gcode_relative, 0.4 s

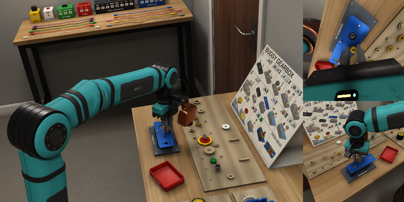R 672 -137 64, 0 0 -100, 96 -28 0, 20. Camera -428 -597 928, 77 36 -53, 37 -93 -10

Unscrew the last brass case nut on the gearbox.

G91 G1 X-0.2 Y-0.6 Z0.1 A-0.1 B-0.4 C46.5 S0.0
